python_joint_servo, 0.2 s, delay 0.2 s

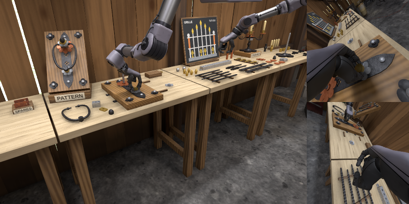R joints -56 63 138 40 -32 -12, 231 -299 1033, 0 0 -100, 62 78 0, 7, tips 15 31 109, 22 61 110, 5 44 74, -11 40 66, -27 37 60. L joints -3 25 87 64 -83 -89, 353 329 886, 0 -3 -100, -11 99 -3, 22, tips 14 -28 124, 22 -66 125, 5 -65 125, -12 -41 57, -27 -38 52. Torso joints 663. Base. Camera -668 814 1323, 78 -46 -43, -52 -85 -3
right.servo_j([-0.976, 1.097, 2.402, 0.693, -0.551, -0.202])
right.gripper.move(0.007)
right.move_thumb(0.015, 0.031, 0.109)
right.move_index(0.022, 0.061, 0.110)
right.move_middle(0.005, 0.044, 0.074)
right.move_ring(-0.011, 0.040, 0.066)
right.move_little(-0.027, 0.037, 0.060)
left.servo_j([-0.048, 0.444, 1.519, 1.121, -1.442, -1.557])
left.gripper.move(0.022)
left.move_thumb(0.014, -0.028, 0.124)
left.move_index(0.022, -0.066, 0.125)
left.move_middle(0.005, -0.065, 0.125)
left.move_ring(-0.012, -0.041, 0.057)
left.move_little(-0.027, -0.038, 0.052)
torso.move(0.663)
base.move(0.000, 0.000, 0.000)

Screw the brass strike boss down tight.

right.servo_j([-0.976, 1.095, 2.402, 0.696, -0.552, -0.205])
right.gripper.move(0.006)
right.move_thumb(0.016, 0.031, 0.108)
right.move_index(0.022, 0.061, 0.109)
right.move_little(-0.027, 0.038, 0.059)
left.servo_j([0.188, 0.299, 1.275, 0.834, -1.899, -2.176])
left.gripper.move(0.008)
left.move_thumb(0.017, -0.043, 0.120)
left.move_index(0.021, -0.056, 0.123)
left.move_middle(0.005, -0.058, 0.123)
left.move_ring(-0.012, -0.042, 0.056)
left.move_little(-0.027, -0.040, 0.051)
